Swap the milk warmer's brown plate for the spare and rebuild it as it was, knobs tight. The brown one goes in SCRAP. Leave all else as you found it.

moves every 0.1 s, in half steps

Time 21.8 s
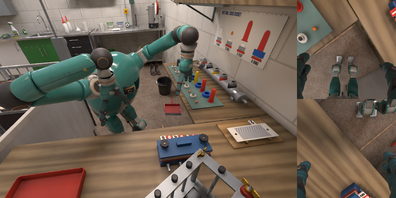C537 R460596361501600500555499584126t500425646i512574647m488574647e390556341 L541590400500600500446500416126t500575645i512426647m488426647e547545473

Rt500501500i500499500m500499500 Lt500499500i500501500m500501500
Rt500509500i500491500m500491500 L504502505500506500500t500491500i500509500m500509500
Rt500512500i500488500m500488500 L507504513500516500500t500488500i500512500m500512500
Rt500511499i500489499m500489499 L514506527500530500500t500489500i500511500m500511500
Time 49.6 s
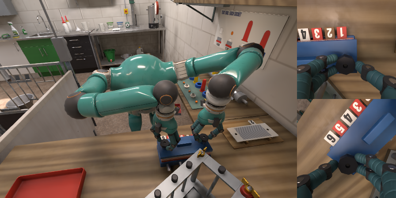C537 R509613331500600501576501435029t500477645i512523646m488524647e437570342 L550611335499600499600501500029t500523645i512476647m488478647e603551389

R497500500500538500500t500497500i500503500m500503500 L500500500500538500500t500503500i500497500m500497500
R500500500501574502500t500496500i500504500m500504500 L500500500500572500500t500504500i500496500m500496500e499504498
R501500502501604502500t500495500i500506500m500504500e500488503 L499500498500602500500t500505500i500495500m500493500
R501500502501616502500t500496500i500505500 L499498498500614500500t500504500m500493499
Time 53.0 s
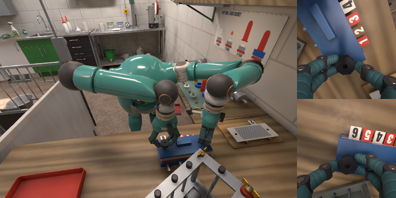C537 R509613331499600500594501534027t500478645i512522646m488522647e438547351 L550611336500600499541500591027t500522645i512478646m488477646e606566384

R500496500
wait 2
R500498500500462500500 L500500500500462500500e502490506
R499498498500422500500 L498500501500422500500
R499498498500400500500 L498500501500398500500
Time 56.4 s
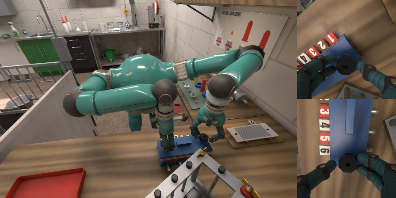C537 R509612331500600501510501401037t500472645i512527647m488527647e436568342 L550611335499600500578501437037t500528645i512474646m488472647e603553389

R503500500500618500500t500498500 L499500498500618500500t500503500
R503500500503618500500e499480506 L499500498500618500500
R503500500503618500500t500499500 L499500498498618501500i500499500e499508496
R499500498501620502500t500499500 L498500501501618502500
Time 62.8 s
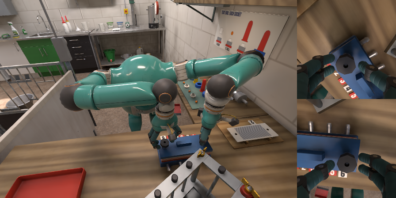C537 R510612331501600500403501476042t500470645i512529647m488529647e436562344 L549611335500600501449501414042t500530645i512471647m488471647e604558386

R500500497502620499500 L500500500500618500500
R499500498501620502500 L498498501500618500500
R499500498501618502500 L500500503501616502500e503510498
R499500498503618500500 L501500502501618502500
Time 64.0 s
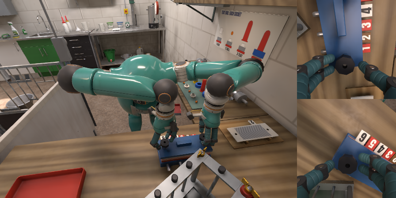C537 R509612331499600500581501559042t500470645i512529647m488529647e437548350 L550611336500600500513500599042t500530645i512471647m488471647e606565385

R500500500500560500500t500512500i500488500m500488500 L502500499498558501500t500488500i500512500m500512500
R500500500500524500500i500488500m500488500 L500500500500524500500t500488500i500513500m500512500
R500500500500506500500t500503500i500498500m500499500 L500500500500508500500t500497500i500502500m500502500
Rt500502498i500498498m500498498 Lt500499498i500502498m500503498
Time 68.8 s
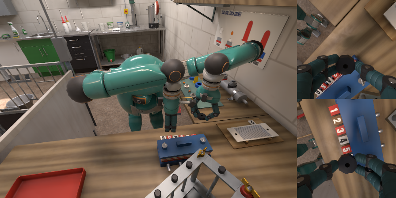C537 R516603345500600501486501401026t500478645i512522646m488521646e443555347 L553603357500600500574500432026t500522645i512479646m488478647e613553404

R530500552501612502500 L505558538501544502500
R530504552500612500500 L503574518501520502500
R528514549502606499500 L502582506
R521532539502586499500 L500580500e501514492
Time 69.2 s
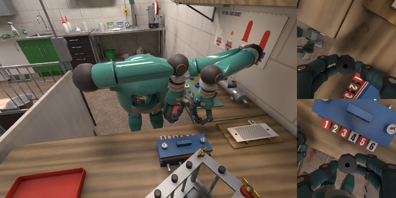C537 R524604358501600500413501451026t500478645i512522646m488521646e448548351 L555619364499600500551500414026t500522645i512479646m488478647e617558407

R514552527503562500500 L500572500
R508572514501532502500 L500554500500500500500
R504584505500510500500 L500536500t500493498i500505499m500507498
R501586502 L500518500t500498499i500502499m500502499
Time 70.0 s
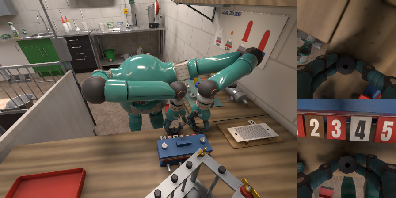C537 R526632362501600500402501479026t500478645i512522646m488521646e453559348 L555632364499600500551501414031t500525645i512477647m488475647e617561405

R500506500t500499500i500501500m500501500 Lt500506500i500493500m500494500
Rt500498500i500502500m500502500 Lt500505500
Rt500497500i500503500m500503500
Rt500496500i500504500m500504500
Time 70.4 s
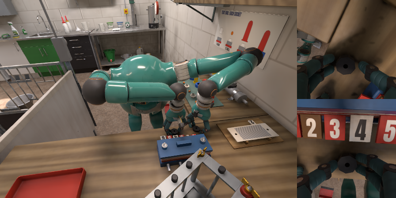C537 R526633362501600500402501479031t500475645i512525647m488523647e453560348 L555632364499600500551501414043t500530645i512470647m488470647e617561405

Rt500494500i500506500m500507500
hold
hold
Rt500498500
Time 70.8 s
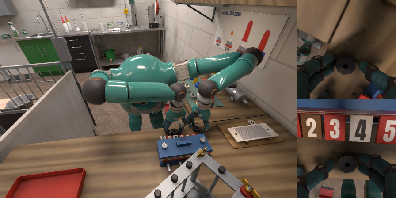C537 R526633362501600500402501479044t500469645i512530647m488530647e453560348 L555632364499600500551501414044t500531645i512470647m488470647e617561405

hold
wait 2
R500486500 L500486500
R500468500 L500472500
R500446500 L500452500
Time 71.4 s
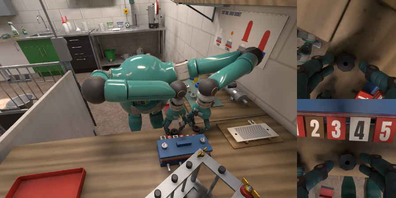C537 R526630362501600500402501479044t500469645i512531647m488530647e452558348 L555629364499600500551501414044t500531645i512470647m488470647e617560405

R500430500 L500436500500502500500
R500420500 L502426496500508500500
R500416497500496500500t500504500i500496500m500496500 L507426493500518500500t500505501i500496500m500496500
R503424488500480500500i500495500m500495500 L518432484500542500500t500513501i500488500m500488500
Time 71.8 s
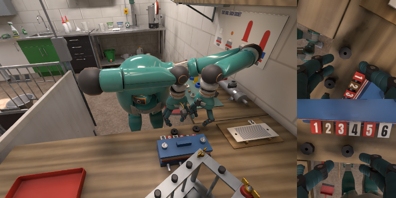C537 R526615362501600500402501479044t500469645i512530647m488530647e451551351 L555616364499600500548500412044t500531645i512470647m488469647e616557408

R508438477500462500500t500504500i500495500m500495500 L529442479500568500500t500512500e499490508
R516460457499434498500t500504500i500495500m500495500 L537462473500588500500e500496507
R520482439497410500500t500501500i500499500m500499500 L541482468500598500500e502504503
R521500430497398500500t500504499i500497499m500497499 L543494467500600500500
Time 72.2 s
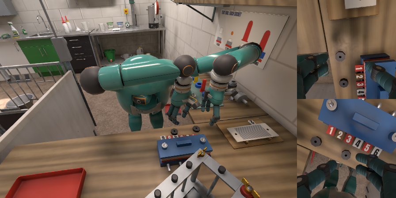C537 R529603353501600500423501437033t500474645i512524647m488524647e453553351 L563605358499600501486501401068t500543645i512458647m488458647e617556409

R523506432499396498500t500502500i500498500m500498500e531530495 L541498468500600500500
R521508433497398500500t500502500i500497500m500497500 L542502470498602501500
R520508436497402500500t500506499i500495499m500495499 L542502470498604501500
R517508451497422500500t500501500i500499500m500499500 L541500471497600500500
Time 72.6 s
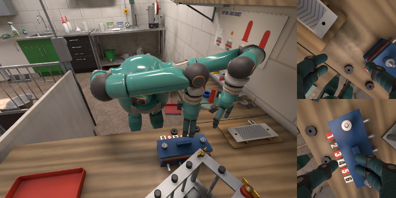C537 R533605338500600502487502401026t500477645i512521646m488521646e460559350 L572605351500600501422500438069t500544645i512458647m488458647e618559409

R509506469497448500500t500499501i500501501m500501501 L536500471499592498500
R504502485500474500500i500502501 L528500480500570500500
R502502496500492500500m500502500 L518500487500546500500e500500500
L510500493499522498500e500494503
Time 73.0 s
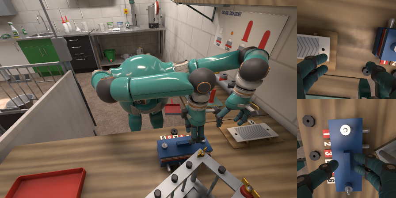C537 R535606334500600502512502401028t500477646i512522647m488522647e463561351 L578605347500600501401500486069t500544645i512458647m488458647e618560408

hold
L498500501500502500500
hold
L500500500
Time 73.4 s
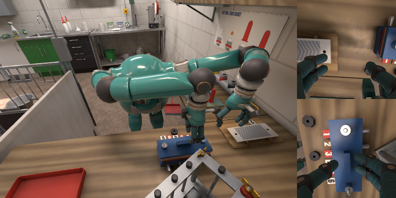C537 R535606334500600501511501401028t500477646i512522647m488523646e463561351 L579605346501600501401501490069t500544645i512458647m488458647e618560408

hold
R497504500
R493512500
R489524498
R486530498
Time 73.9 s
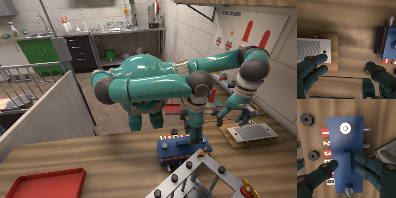C537 R533609334500600501511501401028t500477646i512522647m488523646e461562350 L579605346501600500401501489069t500544645i512458647m488458647e618560408

R484534499
R483534497498500501500t500504500i500496500m500497500
R486526498t500505500i500494500m500495500
R492518499t500505500
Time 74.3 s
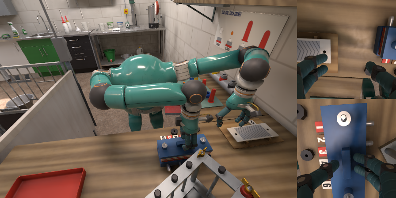C537 R530615333500600500511500401023t500479646i512519647m488520646e457566347 L579605346501600501401501489069t500544645i512458647m488458647e618560408

R494510499t500505500i500494500m500495500
Rt500505500i500494500m500495500
Rt500505500i500494500m500495500
Rt500501500i500499499m500495500
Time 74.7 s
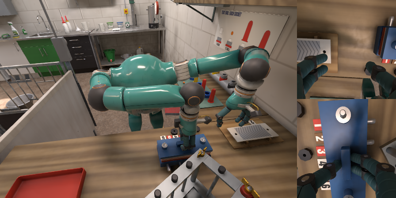C537 R529617333500600500511500401013t500484646i512514648m488515647e456566347 L579605346501600500401501489069t500544645i512458647m488458647e618560408

Rt500502499i500497499m500499500
Rt500512495i500489496m500493497
Rt500524489i500481492m500484493
Rt500531481i500474487m500477488
Rt500530482
R500496500i500474487m500477489
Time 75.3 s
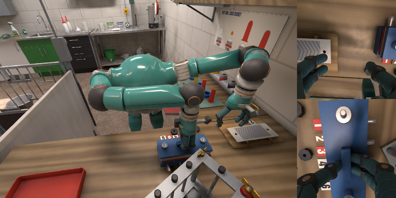C537 R529617333500600500511501401009t500487645i512513647m488513646e456566347 L579605346501600501401501489069t500544645i512458647m488458647e618560408

R500490500
R500480500
R501466502
R501454502
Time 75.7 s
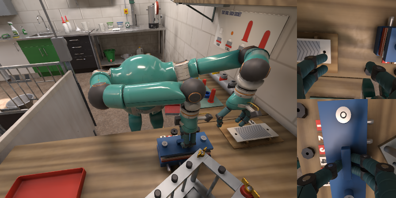C537 R529612333500600501511501401009t500487645i512513647m488513646e457565347 L579605346501600501401501489069t500544645i512458647m488458647e618560408

R500444500
R500444500
R497454502 L494500499500504500500
R489474508 L482500496500516500500
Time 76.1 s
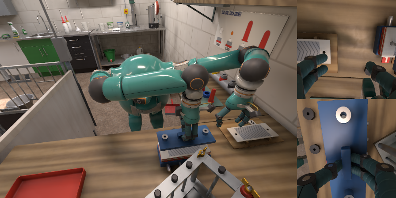C537 R529602334500600501511501401009t500487645i512513647m488513646e458560349 L578605346501600500400501492069t500544645i512458647m488458647e618560408

R471486518 L457500489500534500500
R447494536 L428502483500558500500
R423496551e412488484 L405500477498578501500
R402496563502500499500e395488487 L390500473498590501500e449486426
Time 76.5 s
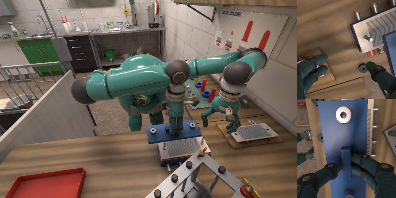C537 R519602340500600500511500401009t500487645i512513647m488513646e445558347 L564605343501600500405501531069t500544645i512458647m488458647e613559398

R395496570e391492492 L381500472500596500500e437484420
R397498569e398496499 L380500471501600502500
R412508559e416500504 L386500471501596502500
R439522542e440510502 L398502475498588501500
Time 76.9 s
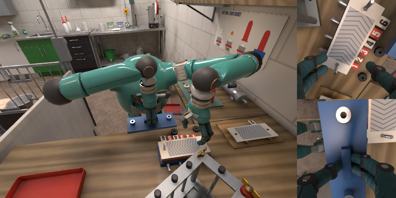C537 R497603355501600500511500401009t500487645i512513647m488513646e423557346 L538605336501600500450500587069t500544645i512458647m488458647e597556380

R464534526e464516499 L416502479498572501500
R487542512e486520495 L442502485501548502500
R497540502e495520494 L470500492501528502500
R503532500e499512496 L489500498
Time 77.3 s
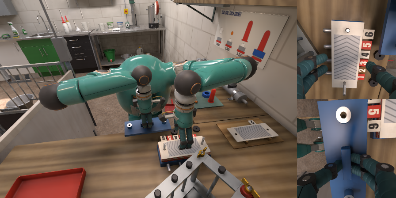C537 R492613358501600501511501401009t500487645i512513647m488513646e419561345 L524605333500600500489500599069t500544645i512458647m488458647e587557372

R503518500 L497500500498502501500
R501506502
hold
hold
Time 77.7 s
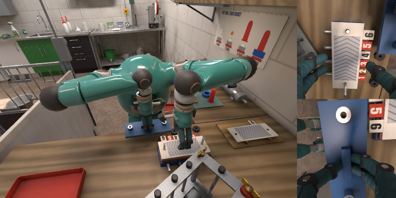C537 R492615358500600501511501401009t500487645i512513647m488513646e419562345 L524605333500600500489500599069t500544645i512458647m488458647e587557372

R498490501497500500500 L504508502
R498486501494502499500 L508518501
R500492500 L511532502
R500508500 L513542501
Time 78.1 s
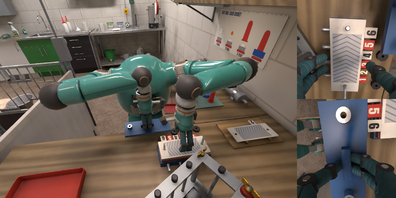C537 R492614358501600498511498401009t500487645i512513647m488514646e418561345 L526609333500600500489500599069t500544645i512458647m488458647e589559372

R500528500 L514548499499498498500
R500544500 L514544499
R500550500 L510536500
R500550500 L508524501t500496500i500504500m500504500
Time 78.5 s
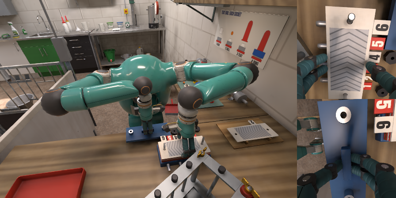C537 R492624358501600499511498401009t500487645i512513647m488514646e419566343 L529619333501600499488501599068t500544645i512458647m488458647e592564372

R500540500 L504512499t500488500i500511500m500511500
R501530502t500522489i500480491m500482492 Lt500491499i500506499m500506499
R500514500t500508497i500493498m500493498 Lt500479496i500516497m500516497
Rt500499500i500501500m500501500 L501504502500500500500t500468490i500524494m500523494
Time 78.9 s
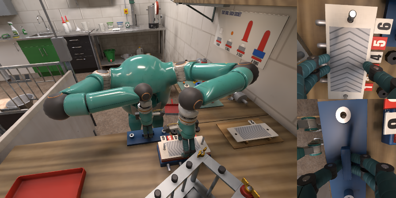C537 R492630358501600498511498401010t500486645i512513647m488514646e419571342 L529620333501600499488501599058t500538645i512463646m488463647e592564373

R500500500t500498500i500502500m500502500 Lt500467489i500526494m500525494
Rt500498500i500503500m500503500
Rt500497500i500504500m500504500
Rt500490500i500509500m500509500 L500504500
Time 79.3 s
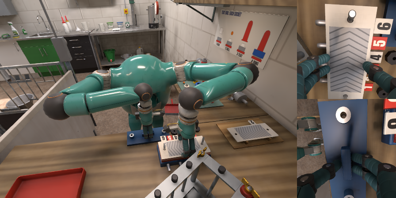C537 R492630358501600498511498401017t500483646i512517647m488517647e419571342 L529620333501600498488502599058t500538645i512463646m488463647e593564373

Rt500492500i500508499m500507500
Rm500505500
hold
Rt500499500
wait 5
R499502498
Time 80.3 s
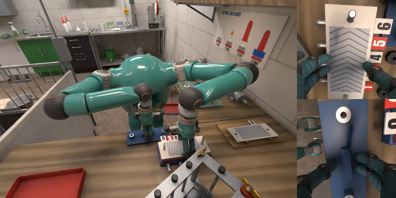C537 R492630358501600498511498401033t500474646i512525646m488524647e419571342 L529620333501600498488502599058t500538645i512463646m488463647e592564373

hold
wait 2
L500500500
L501494502
L501484502
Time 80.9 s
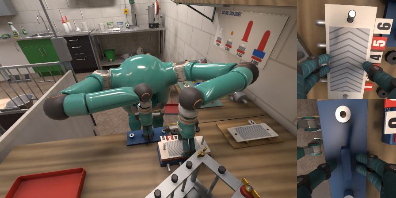C537 R492630358501600499511498401033t500474646i512525646m488524647e419571342 L529619333501600499488501599058t500538645i512463646m488463647e592564373

R500496500 L500472500
R500486500 L499458498
R500472500 L500450500
R500452500e499468508 L498448501e492472506
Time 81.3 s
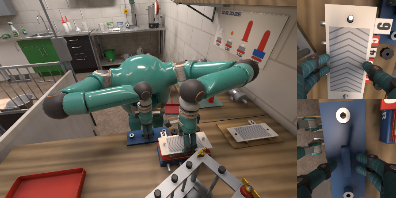C537 R492627358501600499511498401033t500474646i512525646m488524647e419569343 L529611333501600499488501599058t500538645i512462647m488462647e592561373

R500438500e498460511 L500452500
R501428502e501462512 L503464500500496500500
R506426498t500496500i500504500m500504500e507460513 L512482503500488500500
R522434486t500488500i500512500m500513500e523468508 L538492512500462500500
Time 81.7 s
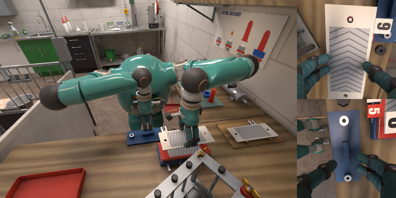C537 R493612358501600498510498401034t500474646i512525646m488525647e419560345 L530604333501600499484501599058t500538645i512462647m488462647e591557375

R544446476t500483500i500517500m500517500e545474504 L565498522500436500500
R572468460 L587500528500412500500
R595486447501498502500 L601500534502396499500
R609500439 L607500536502390499500e565498579
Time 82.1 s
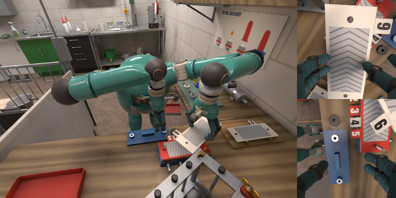C537 R507604350500600500511500401066t500458646i512541646m488541647e433558345 L548603339501600499429501571058t500538645i512462647m488462647e604557387

R609508436500500500500 L605500536502392499500e558500581
R604514440500500500500m500501500 L598500533500400500500e549506575
R592514446500500500500 L585510530502412499500
R568512461 L558524520500440497500
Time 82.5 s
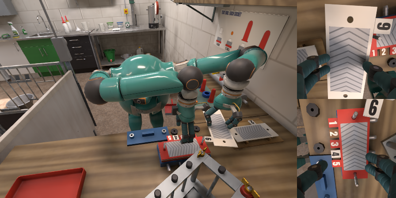C537 R530606337499600501511501401068t500457646i512542646m488542647e457561349 L569604346501600500400501503058t500538645i512462647m488462647e615558404

R541508475 L530538511500468497500
R518504487 L510546503
L501548502500498500500
L498540501
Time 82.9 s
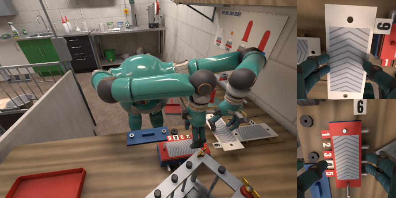C537 R535607334499600501511501401068t500457646i512542646m488542647e464562351 L573614348501600501401501489058t500538645i512462647m488462647e618561407

L500528500
L500514500
hold
hold
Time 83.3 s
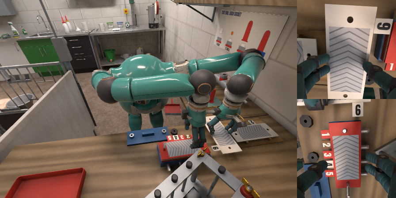C537 R535607334499600500511500401068t500457646i512542646m488542647e464562351 L573618348501600501401501489058t500538645i512462647m488462647e618563407

hold
R497510500 L499494498
R492522499 L499490498
R486534498 L499498498
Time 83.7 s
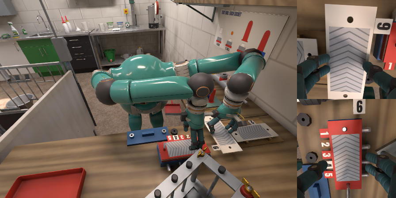C537 R534611334499600500511500401068t500457646i512542646m488542647e463563350 L573617348501600501401501489058t500538645i512462647m488462647e618562406

R483540497 L500510500
R482546496498500501500 L498528501
R482546496 L500542500
R486538498 L501550502
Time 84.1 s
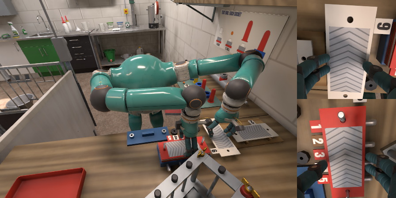C537 R530620333499600500511500401068t500457646i512542646m488542647e458567347 L573624348501600501401501489058t500538645i512462647m488462647e618564406

R492524499t500504500i500496500m500496500 L500550500498498501500e502508499
R494512499t500511500i500489500m500489500 L500540500e500502500
Rt500508499i500494500m500494500 L498528501t500468490i500526494
Rt500521496i500484498m500484498 L498514501t500476494i500519496m500518496
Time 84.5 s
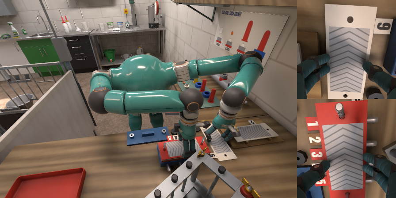C537 R529622333499600499511499401058t500462646i512537647m488537647e456569346 L573632348501600500401501488058t500538645i512462647m488462647e619565406

Rt500532490i500476494m500476494 Lt500494499i500504499m500504499
R500504500500500500500t500534489i500474494m500474494 Lt500506500i500495500m500494500
Lt500508500i500493500m500493500
Lt500509500i500492500m500493500
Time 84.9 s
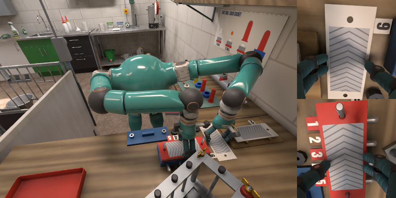C537 R529622333499600499511499401058t500462645i512537647m488537647e456569346 L573632348501600500401501488068t500543645i512458647m488458647e619565406

Lt500505500i500496500
Lt500501500i500499500m500499500
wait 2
R500500500
R500494500
R500486500
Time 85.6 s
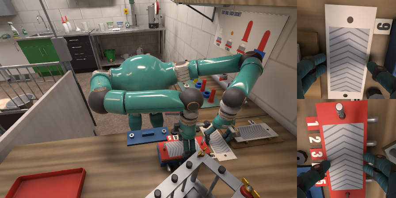C537 R529621333499600499511499401058t500462645i512537647m488537647e456569346 L573632348501600500401501488073t500546645i512455646m488456647e619565406

R501474502
R501460502 L500500500
R500448500
R500444500
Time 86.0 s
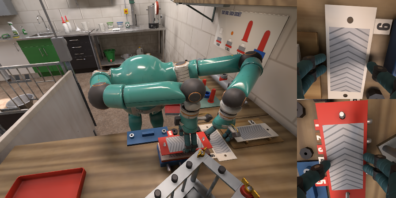C537 R529612333499600499511499401058t500462645i512537647m488537647e457565347 L573632348501600500401501488073t500546645i512455646m488456647e619565406

R498448501 L500498500
R496462501 L500488500
R489476498 L500474500
R466488495 L500454500
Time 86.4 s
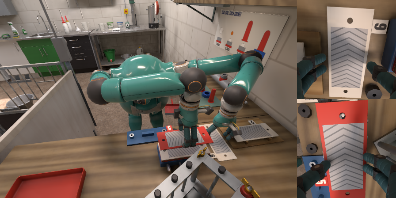C537 R528605333499600499511499401058t500462645i512537647m488537647e457561349 L573629348501600500401501488073t500546645i512455646m488456647e619565406

R439496490 L500436500
R407500483e407494481 L499426498
R383500481 L498422497502502499500t500499500
R372500479 L492426496502508499500t500494500i500504500m500504500
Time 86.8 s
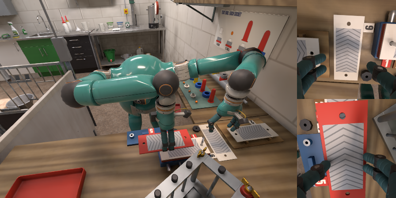C537 R506605329500600499511499401058t500462645i512537647m488537647e437560345 L573612347501600500401501490072t500545645i512456646m488456647e618561407

R369500479 L481434494500518500500t500498500i500502500m500502500
R366498478 L456450487500540500500t500493500i500506500m500505500
R369500479e385506521 L430468479500564500500t500501500i500501500m500501500e464478447
R383504481e401506527 L407486471500584500500i500499500m500499500e454480432
